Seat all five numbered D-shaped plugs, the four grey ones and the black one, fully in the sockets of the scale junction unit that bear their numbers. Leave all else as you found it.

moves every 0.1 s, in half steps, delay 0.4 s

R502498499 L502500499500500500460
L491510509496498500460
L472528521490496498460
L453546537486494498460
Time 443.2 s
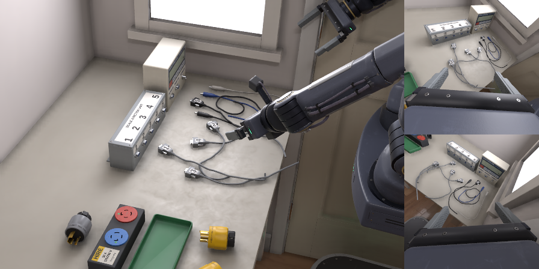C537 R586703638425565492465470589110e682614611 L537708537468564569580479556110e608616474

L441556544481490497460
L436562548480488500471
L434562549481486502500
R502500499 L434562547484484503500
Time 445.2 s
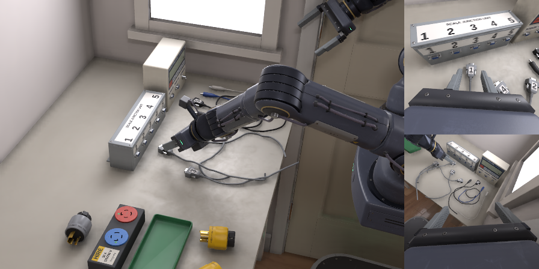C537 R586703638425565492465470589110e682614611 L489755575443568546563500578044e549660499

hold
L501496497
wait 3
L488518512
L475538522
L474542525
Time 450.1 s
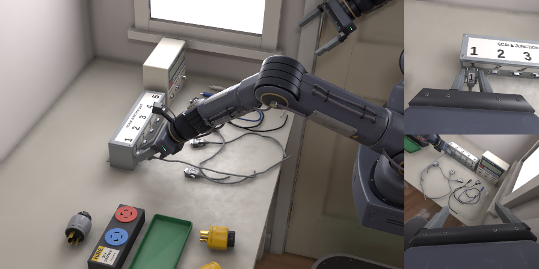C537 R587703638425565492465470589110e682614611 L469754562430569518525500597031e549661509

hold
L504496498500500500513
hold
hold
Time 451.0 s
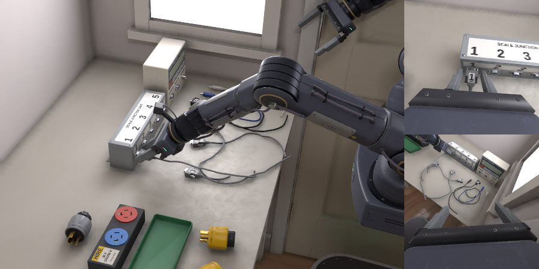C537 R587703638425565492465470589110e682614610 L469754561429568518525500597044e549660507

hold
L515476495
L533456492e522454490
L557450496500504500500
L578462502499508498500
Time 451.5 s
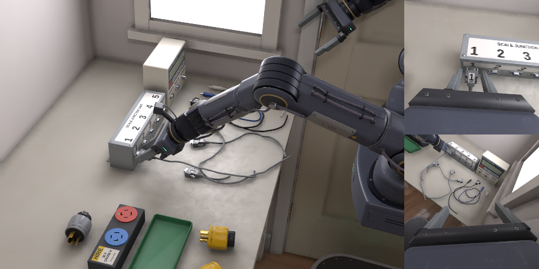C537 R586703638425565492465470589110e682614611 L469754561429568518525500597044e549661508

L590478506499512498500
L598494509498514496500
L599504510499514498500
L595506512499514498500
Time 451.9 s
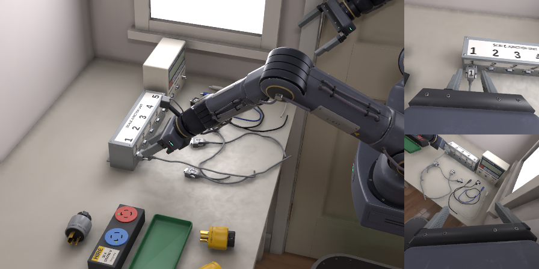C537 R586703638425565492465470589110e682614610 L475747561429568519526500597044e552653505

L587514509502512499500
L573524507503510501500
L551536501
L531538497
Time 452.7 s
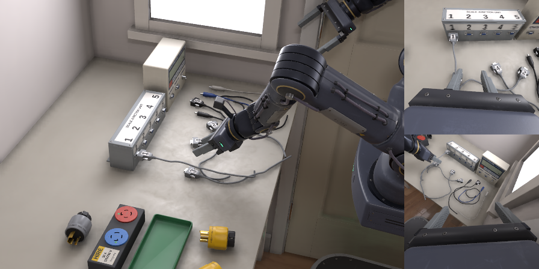C537 R586703638425565492465470589110e682614611 L508749563434569530541500591044e555649497

L490514498
L477528493
L468528477
L466514463
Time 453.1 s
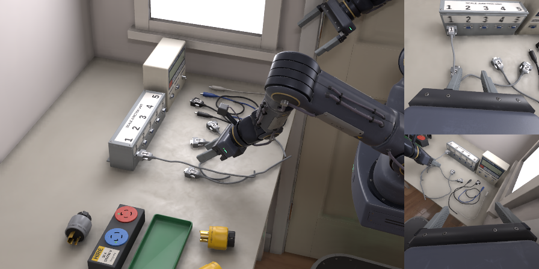C537 R586703638425565492465470589110e682614610 L511753563434569530541500591044e553651497

L472506458500500500500
L478504460
L489510476
L497518493
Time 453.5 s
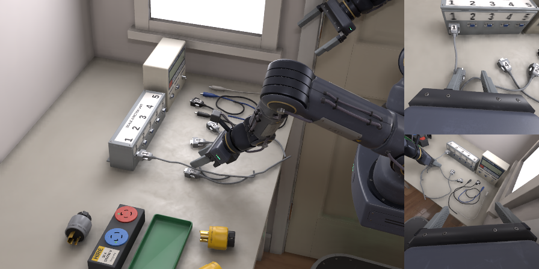C537 R586703638425565492465470589110e682614610 L506758560434569530541500591044e551655496

L503520501
L503514501
L502506499
hold
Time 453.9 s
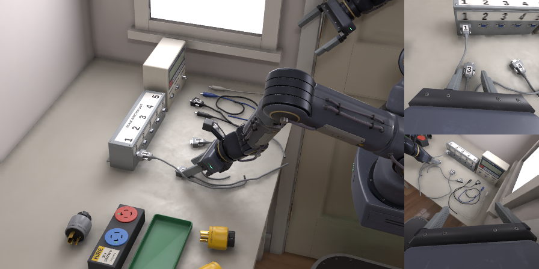C537 R586703638425565492465470589110e682614610 L502759554434569530541500591044e551657490

hold
L502498499500500500473
hold
hold
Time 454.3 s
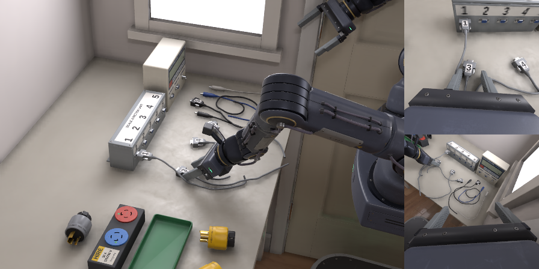C537 R586703638425565492465470589110e682614610 L502762554434569530541500591044e549660490

hold
hold
hold
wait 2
L502498499500500500526
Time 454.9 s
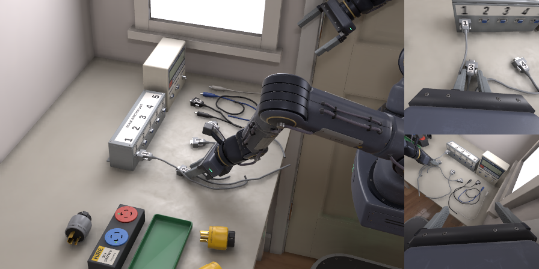C537 R586703638425565492465470589110e682614610 L502763554434569530541500591019e549660490

hold
hold
hold
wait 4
L493500503
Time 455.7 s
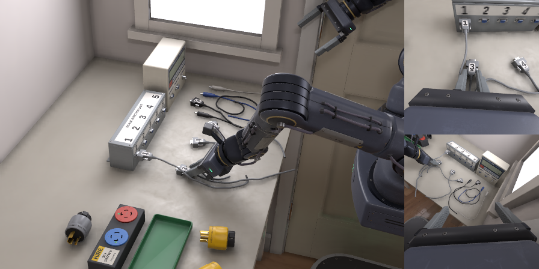C537 R586703638425565492465470589110e682614610 L502763554434569530541500591028e549660490

L480500509
L471498513501502502500
L473498512
L481498506
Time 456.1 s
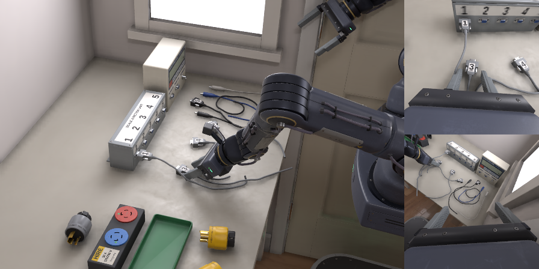C537 R586703638425565492465470589110e682614610 L502762554434569530541500591044e549660490

hold
L498498501
hold
L500498500500500500473
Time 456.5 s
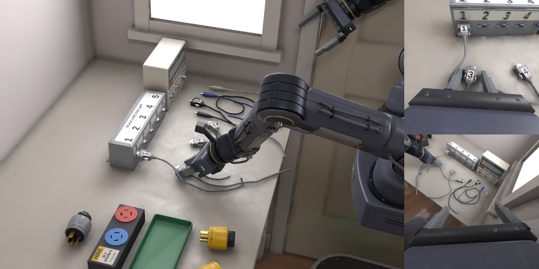C537 R586703638425565492465470589110e682614610 L497763557434569530542500591044e549661492

hold
hold
hold
hold
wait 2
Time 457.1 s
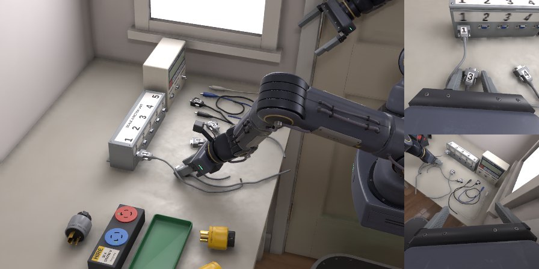C537 R586703638425565492465470589110e682614610 L496763557434569530542500591044e549661493

hold
L502498499500500500510
L502498499500500500508
hold
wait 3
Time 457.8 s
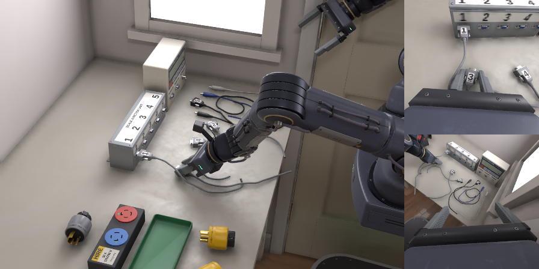C537 R586703638425565492465470589110e682614610 L496763557434569530542500591032e549661493

L502500499500506500500
L502500499500516500500
L500498500500524500500
L499498498500526500500
L500498500500522500500
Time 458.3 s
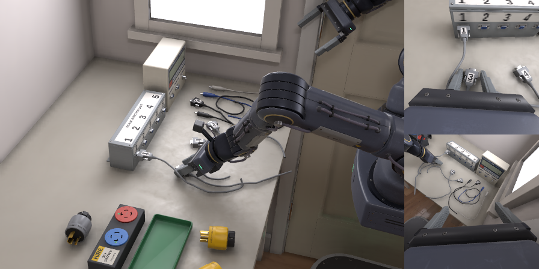C537 R586703638425565492465470589110e682614610 L496762557434569530542500591040e549661493

hold
hold
hold
hold
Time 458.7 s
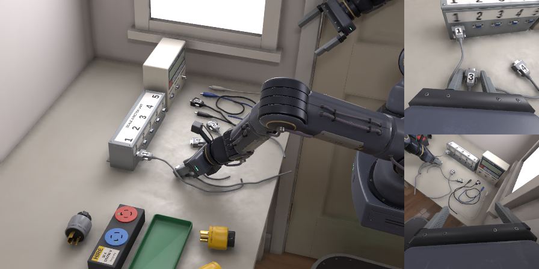C537 R586703638425565492465470589110e682614610 L496763557438569538552500585040e549661488

L500500500501506502500
L500498500501510502476
L499498498500508500500
hold
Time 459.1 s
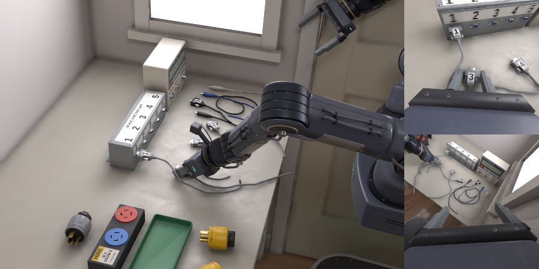C537 R586703638425565492465470589110e682614610 L496763557441569542558500581040e549662486

hold
L502500499
hold
hold
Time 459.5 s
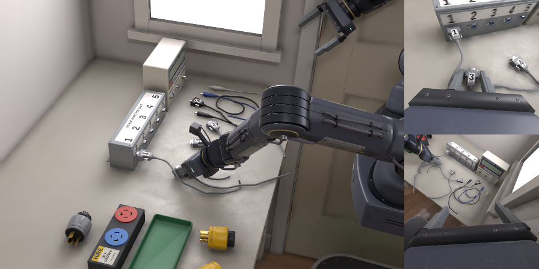C537 R586703638425565492465470589110e682614611 L496763557443569545561500579038e549662484

hold
L500480520500492500500
L496464539500482500500
L486460561500472500500e509454608
L475470572500468500500
